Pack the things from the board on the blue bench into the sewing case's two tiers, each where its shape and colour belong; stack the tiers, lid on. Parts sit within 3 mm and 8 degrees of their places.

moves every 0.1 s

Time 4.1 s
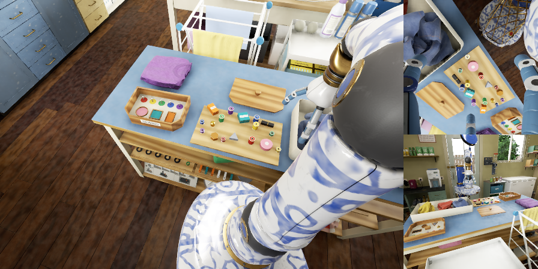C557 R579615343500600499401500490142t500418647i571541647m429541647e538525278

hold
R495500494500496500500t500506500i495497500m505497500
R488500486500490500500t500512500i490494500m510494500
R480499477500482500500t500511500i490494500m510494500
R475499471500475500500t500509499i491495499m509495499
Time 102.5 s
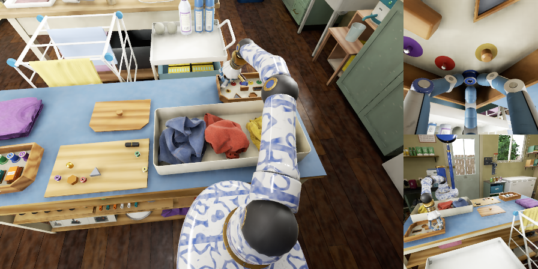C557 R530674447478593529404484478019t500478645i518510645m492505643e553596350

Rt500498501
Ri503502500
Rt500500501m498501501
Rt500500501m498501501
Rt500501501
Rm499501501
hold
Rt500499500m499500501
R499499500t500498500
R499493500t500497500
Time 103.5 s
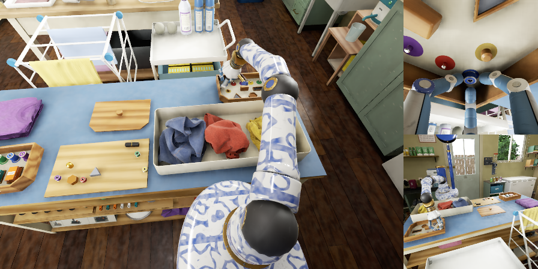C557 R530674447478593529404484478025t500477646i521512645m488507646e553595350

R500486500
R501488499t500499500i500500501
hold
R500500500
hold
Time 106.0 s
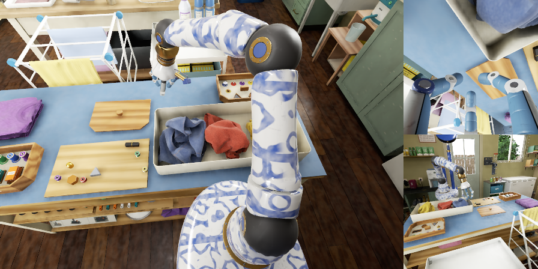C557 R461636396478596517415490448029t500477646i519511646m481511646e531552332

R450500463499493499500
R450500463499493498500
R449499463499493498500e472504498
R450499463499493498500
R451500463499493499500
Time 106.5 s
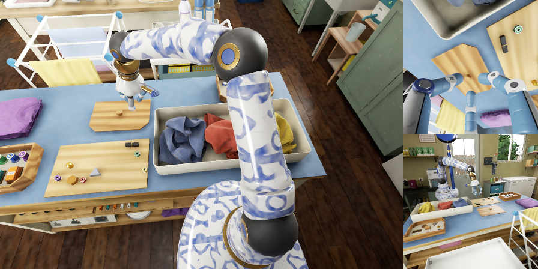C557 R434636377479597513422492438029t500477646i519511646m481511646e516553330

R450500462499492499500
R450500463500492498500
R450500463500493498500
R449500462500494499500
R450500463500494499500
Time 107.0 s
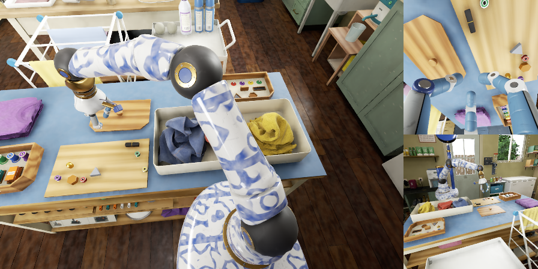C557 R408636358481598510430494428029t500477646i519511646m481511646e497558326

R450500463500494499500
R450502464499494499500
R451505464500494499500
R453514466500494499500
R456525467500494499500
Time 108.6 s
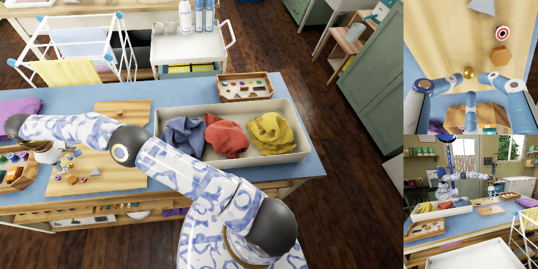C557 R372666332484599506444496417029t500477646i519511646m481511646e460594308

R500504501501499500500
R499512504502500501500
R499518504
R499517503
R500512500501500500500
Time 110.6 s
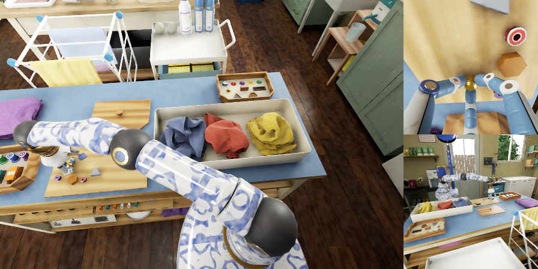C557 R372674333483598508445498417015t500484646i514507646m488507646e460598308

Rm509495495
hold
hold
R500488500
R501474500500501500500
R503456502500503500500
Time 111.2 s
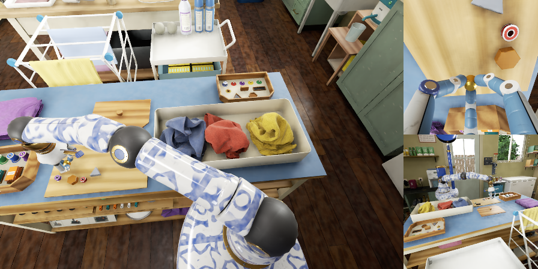C557 R372667333484598508444498417015t500484646i514507646m488507646e460595308

R508445505500505500500m508494495
R516441510499506500500e515465511
R526445515499507499500
R537457524499507499500
R546469528500508499500
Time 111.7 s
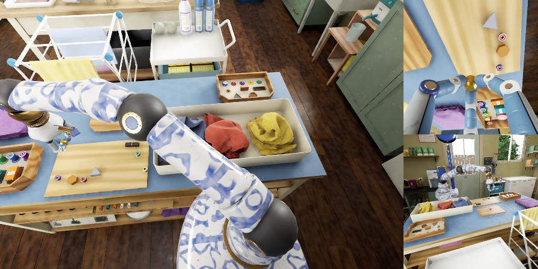C557 R385641342485598510434497425015t500484646i513507646m488507646e471576314

R553483533500509499500
R556492535499509499500
R557498536499509498500
R556500535499510498500
R555500534499510499500
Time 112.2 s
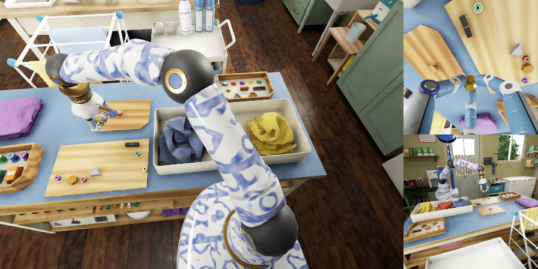C557 R413638359488599512422498437015t500484646i513507646m488507646e493558323

R555500535499510499500
R556500535499510499500e536488509
R556500535499511498500t500508496m507494496e535491508
R556499535499511499500
R556500536500511499500
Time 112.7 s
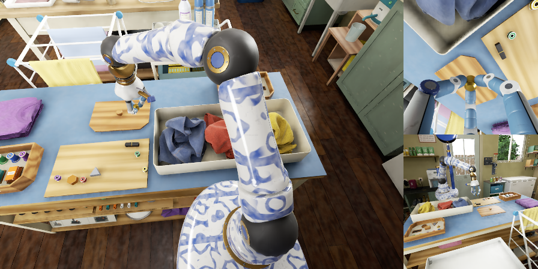C557 R442637377491599512412498453015t500484646i513508646m487507646e512552327

R556500536500511499500
R555500535499511498500
R555500535499511499500
R555500535499511499500
R555499534500510499500
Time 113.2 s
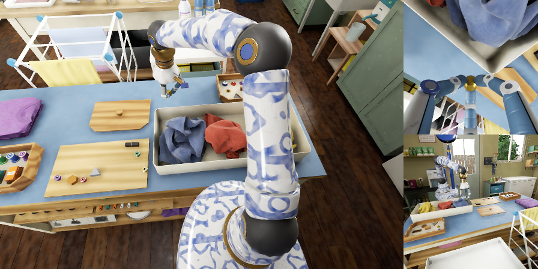C557 R471637395495599512404498471015t500484646i513508646m487507646e526550330

R555500535500510499500
R556500535500511499500
R556500536499511499500
R555500535499510499500
R555500535500509499500
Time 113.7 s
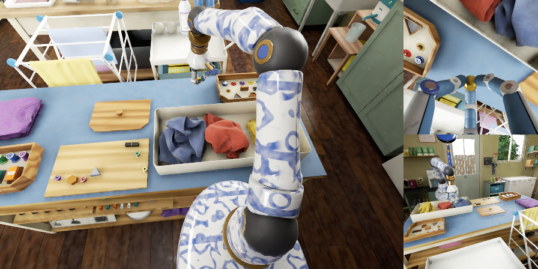C557 R498637411498599512401499487015t500484646i513508646m487507646e536555334

R556501535500509499500
R555504535500509500500e518525517
R553514534500509500500
R550524531500508499500
R539538525500507499500
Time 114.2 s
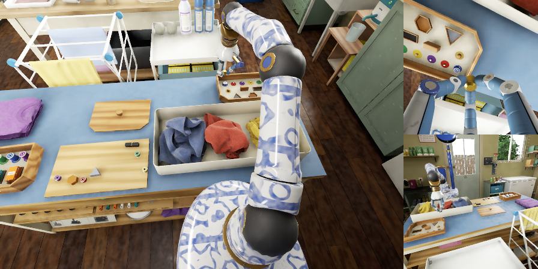C557 R528645430500599510400500504015t500484646i513508646m487507646e544569343

R529550519501507499500
R517553512501506499500
R507547505501504500500
R501535501
R500522500500501500500
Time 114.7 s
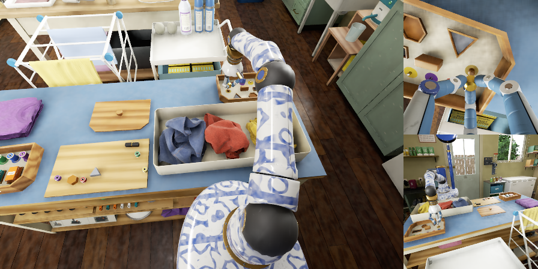C557 R534668434501599511401500511015t500484646i513508646m487507646e545584349

R499510500
R499503500
hold
hold
hold
R500501500499500499500
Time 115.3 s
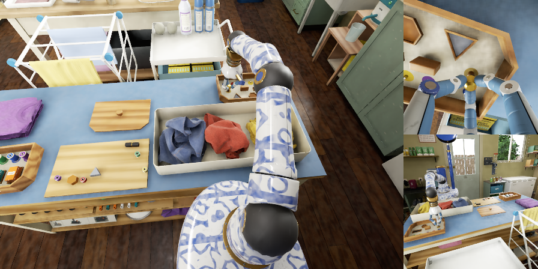C557 R534669434501599510401500512015t500484646i513508646m487507646e545586349

R500502500498500499500
R500504500
R500504500
R500504500
R500504500
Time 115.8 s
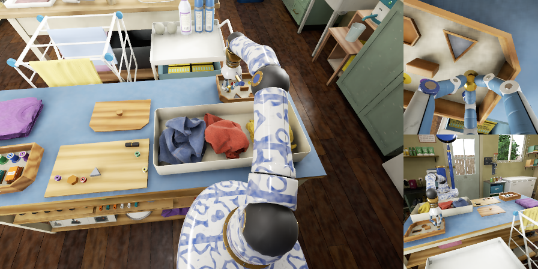C557 R534671434502600509401501512015t500484646i513508646m487507646e544588350

R500504500
R500504500
R500505500
R501505499i491493494m508495496
hold
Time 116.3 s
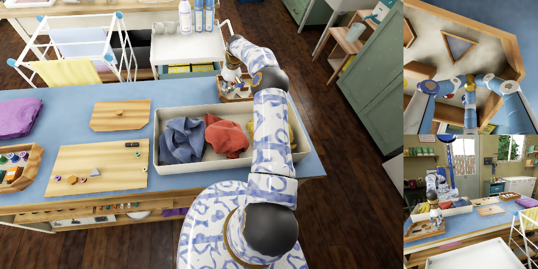C557 R534674434502600509401501512015t500484646i513507646m487507646e544589351

R500500500
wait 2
Rt500506497i493496496m506496497
Rt500502499i498499499m502499499
Rt500499500i501500500m499500500
Rt500499500i501500500m499501500
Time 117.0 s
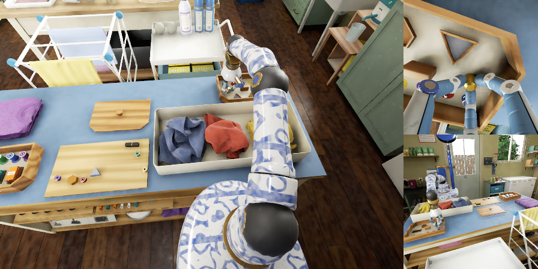C557 R534674434502600509401501512017t500483646i514508646m487508646e544590351

Rt500498500i501501500m498501500
Rt500498500i502501500m498501500
Rt500494500i505503500m494503500
Ri505503500m494504500
Rt500495500i505503500
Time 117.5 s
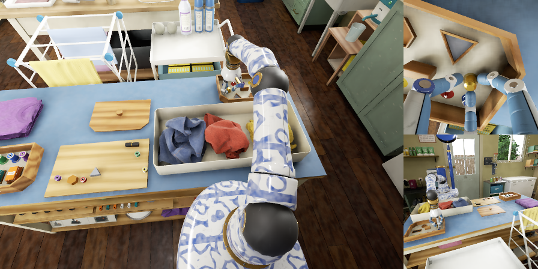C557 R534674434502600509401501512029t500477646i519511646m481511646e544589351

hold
Ri502502501m498501501
hold
R500497500
R500488500
R500477499
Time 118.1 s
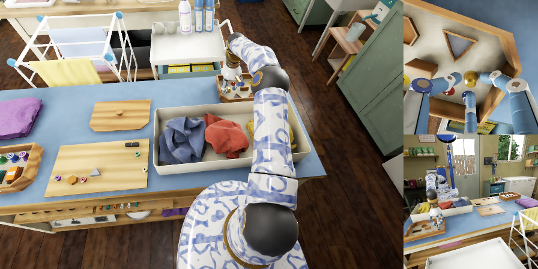C557 R534671434502600509401501512035t500475646i522513647m478513647e544588350

R499462499500499500500
R497449498
R490442493500498501500
R481444487501497501500
R470453479501496501500e499461482
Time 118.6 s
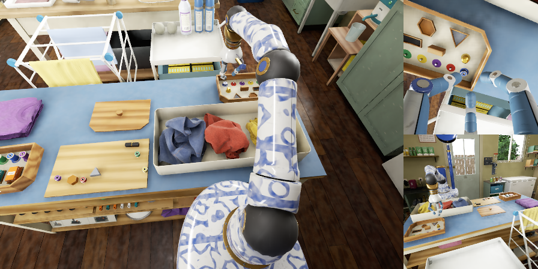C557 R529644430501599510400500508035t500475646i522513647m478513647e543574345

R460465473501496501500
R454479469501496501500
R449489466501496502500
R448496465501496502500
R449498465501496502500
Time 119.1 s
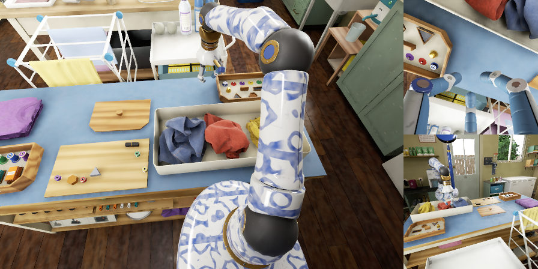C557 R504636414498599513400498501035t500475646i522513647m478513647e539556335

R448499465501495502500
R447500465501495502500
R448500465501495501500
R449500465501495501500
R449500465501495502500
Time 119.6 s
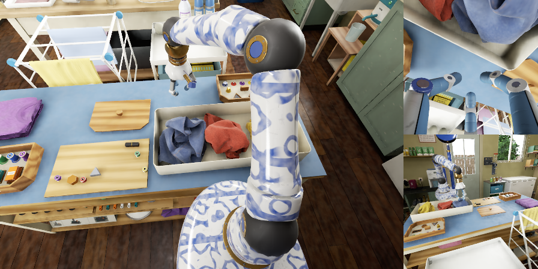C557 R476636396494599516400496492035t500475646i522513647m478513647e529548327

R448499466501495503500
R448499466501495502500
R448499465501495502500e480499495
R449500465501495502500
R449500465501494502500
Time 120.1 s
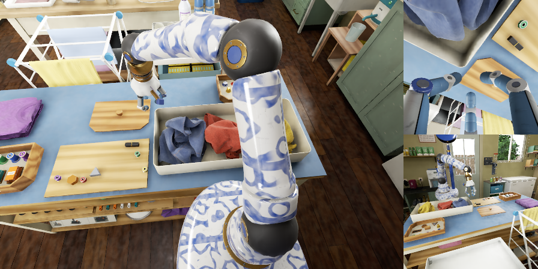C557 R449636378490598517402493483035t500475646i522513647m478513647e518546323

R448500465501494502500
R448500465501495503500
R449500466501495503500
R449499465501495503500
R449500465501495502500
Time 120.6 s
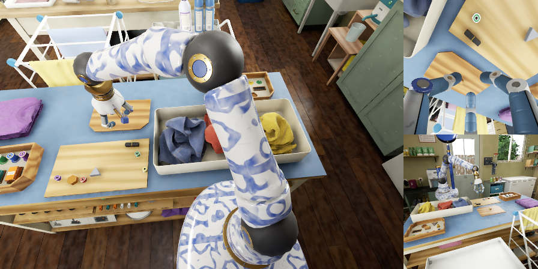C557 R422636360484597518404489474035t500475646i522513647m478513647e504548320

R448500466502495502500
R448500466501495503500
R448499465501495503500
R449499465501495502500
R449500465501495502500
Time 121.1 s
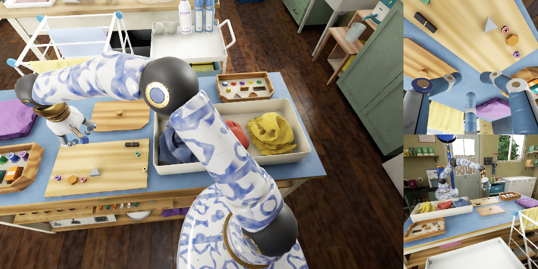C557 R395636343480596519407488465035t500475646i522513647m478513647e486556314

R448502466501496503500
R449505466501496503500
R451514467501496503500
R456525470501496502500
R464539477501496502500
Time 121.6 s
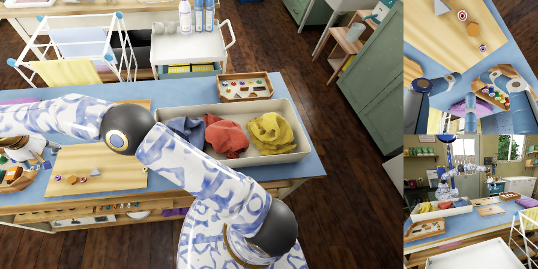C557 R370644326476595518410485459035t500475646i522513647m478513647e466572304

R473548483501496503500
R483549490501497503500
R491543495501498502500
R496531498
R499521500501499501500e500510505
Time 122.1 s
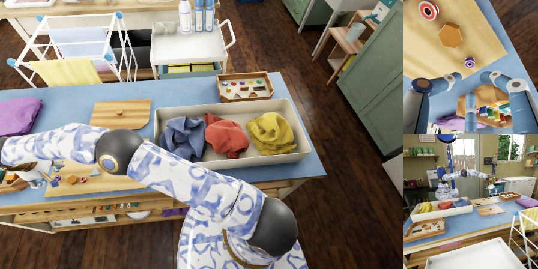C557 R363665322473595518412484455035t500475646i522513647m478513647e459587300

R500510501e501504504
R501503501e501501503
Re501500501
hold
hold
hold
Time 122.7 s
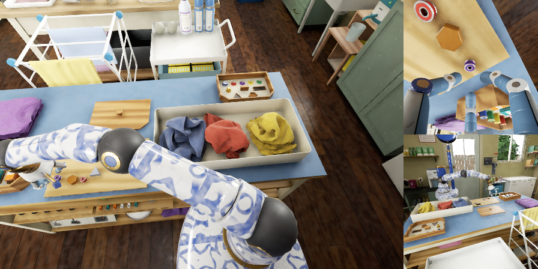C557 R363666322472594519413483454035t500475646i522513647m478513647e459588302

R500508501
R500516501
R500518500
R500513500
R501508500
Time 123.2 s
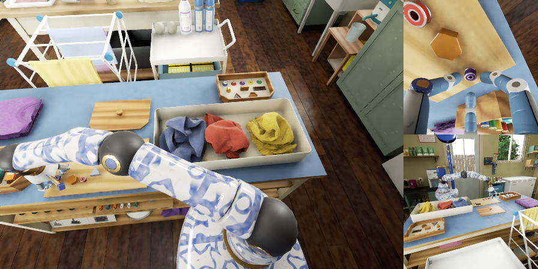C557 R363673322472594519413484454035t500475646i522513647m478513647e458592302

R500503500
hold
hold
Rt500504501i495497500m506497500
Rt500510501i490494500m510494500
Rt500502499i496497498m505497498
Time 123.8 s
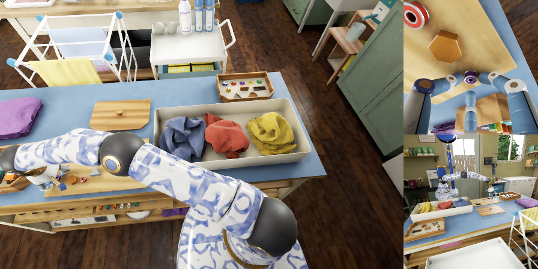C557 R363673322472594519413484454026t500479647i518511647m482510647e458592302

Rt500507497i491495496m509495496
Rt500509496i489493494m511494494
hold
Ri493492496
Rt500507497i495491497m502499499
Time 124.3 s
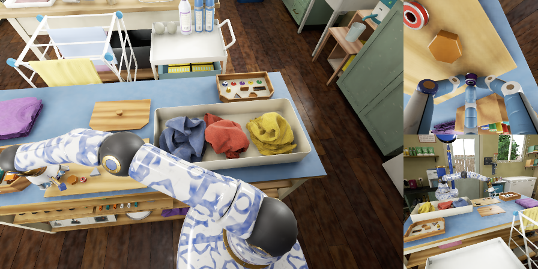C557 R363673322472594519413484454011t500483646i512511645m494504642e458592302

Ri495490496
Ri495489496m499500501
hold
R500494500
R500483500i495489495
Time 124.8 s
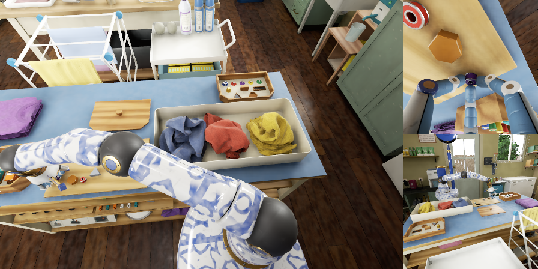C557 R363673322472594519413484454011t500482646i513510646m494503642e458592302

R502468501
R504453502500501500500i496488496
R508444505500503500500
R514442510500504500500
R524447517501504500500i494490496m502499499
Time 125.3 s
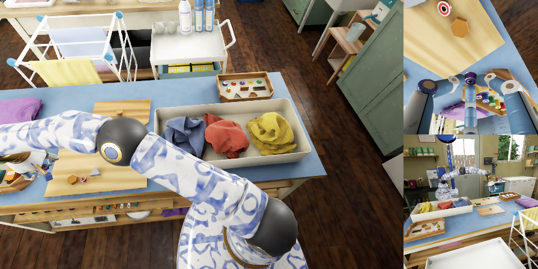C557 R366649324472594520411483457012t500482646i514509646m494503642e463577303

R535456523501504500500
R544470529500504499500
R549482533500504499500t500509496i494490495
R551492535500504499500
R553498535501504499500e540473516
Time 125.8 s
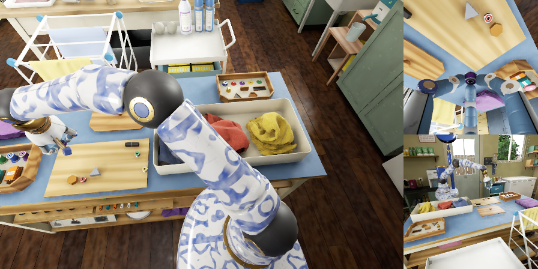C557 R388635339474594523408483463011t500482646i515509646m495503642e482556310

R553500536501505499500t500508496m500501500
R552500536501505500500
R552500535500505500500
R553500535500505499500
R552500535501506499500
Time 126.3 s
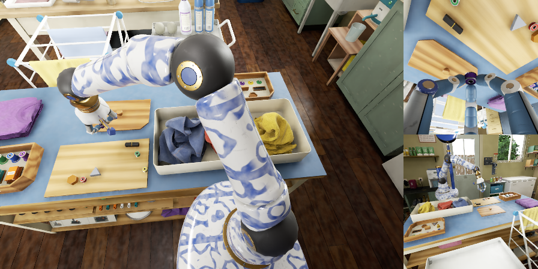C557 R416635357476593527406484471011t500482646i515509646m495503642e501546315

R551500535501506499500
R552500535501506499500
R553500536501505499500
R552500535501505499500
R552499535501506500500
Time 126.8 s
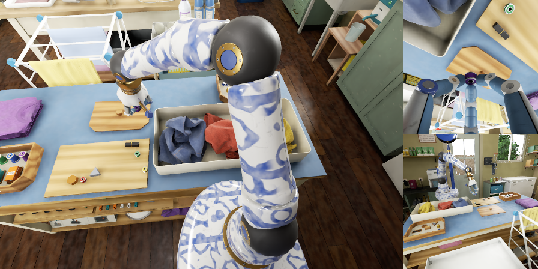C557 R443635375479593531403485480011t500482646i515509646m495503642e516541316

R552500536501506500500
R552500536501506499500
R552500536501506499500
R552499535501506499500e525503508
R552499535501506499500
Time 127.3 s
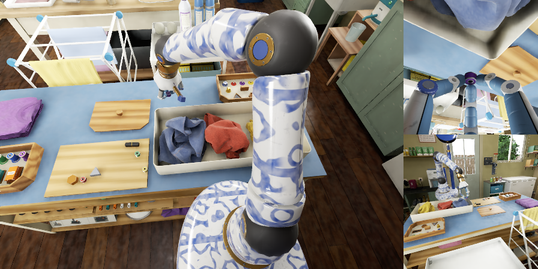C557 R470635394483593534402485490011t500482646i515509646m495503642e529540319

R553500536501506500500
R552501536501505500500
R552500535502505499500
R551500535502506499500
R551499535501506500500
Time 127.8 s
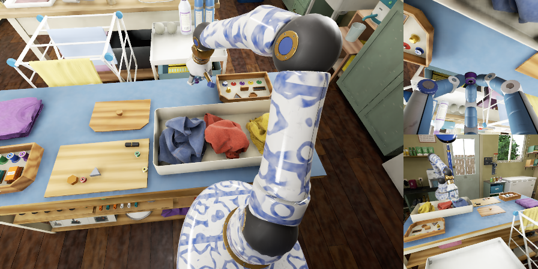C557 R498635412487592537401486500011t500482646i515509646m495503642e541544324

R552500535501505500500
R553500536501505499500
R552500535502505499500
R551500535502505500500
R552502535502505500500
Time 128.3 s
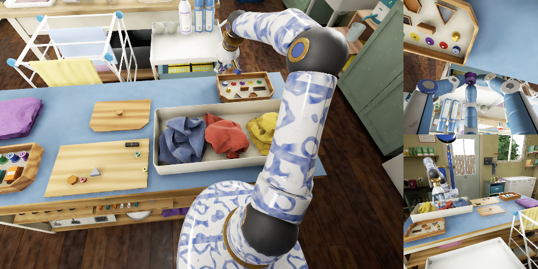C557 R525636430490592539401486508011t500482646i515509646m495503642e551554331

R552506535501504499500
R549515534501504499500
R544526531501504499500
R536540525502504499500
R525551517502504499500
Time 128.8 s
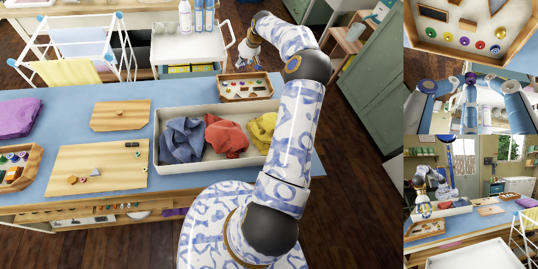C557 R549646446494591540402487515011t500482646i515509646m495503642e558572341

R514554510501503500500
R505550504501502500500
R500539501
R499527500
R500515500
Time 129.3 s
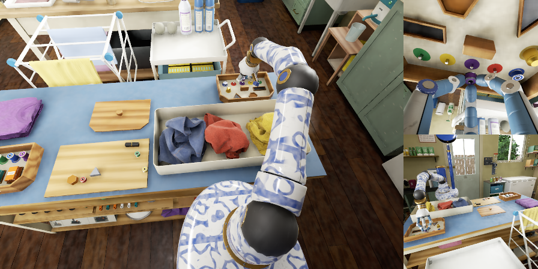C557 R553669449495591541402487518011t500482646i515509646m495503642e559585346

R500506500
hold
hold
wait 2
R500500500498501501500
R500500500496501502500
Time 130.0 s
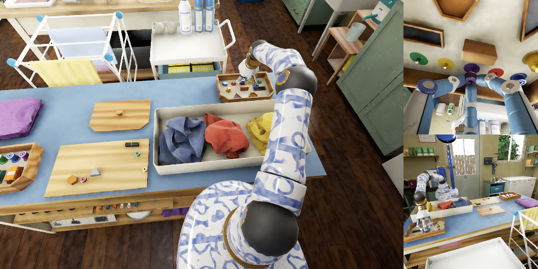C557 R553670449495591541403487518011t500482646i515509646m495503642e558586347

R500501501495500503500
R501501500496500503500
R501503500497500502500
R500504500
R499505500
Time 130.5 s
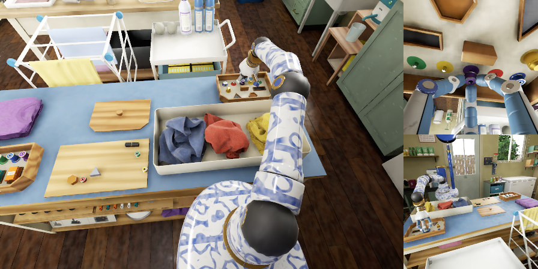C557 R553672449492593535403484519011t500482646i515509646m495503642e557592348

R500504500
R500504499
R500504499t500507497i493489494
R500503500
hold
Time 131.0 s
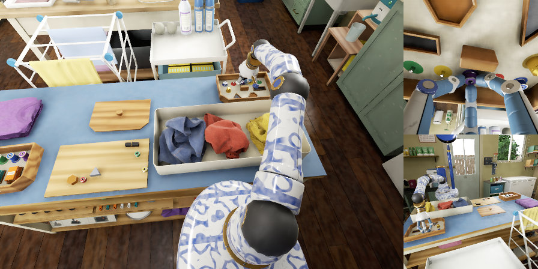C557 R553674449492593535403484519011t500482646i514509646m495503642e557593349

hold
hold
Rt500497499i502501500m496503502
Rm495503502
Rt500497499i503501500
